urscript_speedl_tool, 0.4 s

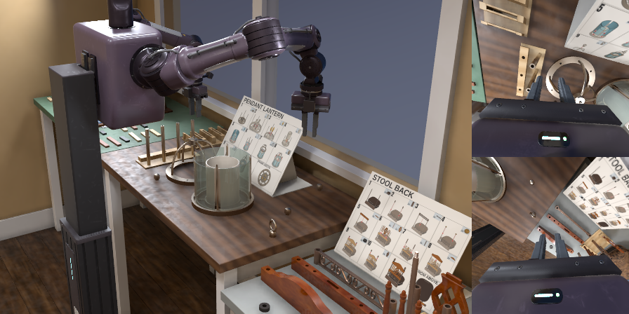R 223 622 1706, 0 100 0, 97 0 -25, 18. L -167 777 2363, 0 100 -1, 67 -1 -74, 32. Base. Camera 990, 0 38 92, 100 0 0

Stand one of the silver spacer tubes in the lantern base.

speedl(in_tool([0.001, -0.001, 0.000, 0.00, 0.00, 0.00]), a=5) # right
rq_move(214) # right
speedl(in_tool([0.040, -0.102, 0.036, 0.01, 0.00, -0.02]), a=5) # left
rq_move(182) # left
set_base([0.000, 0.000, 0.000])
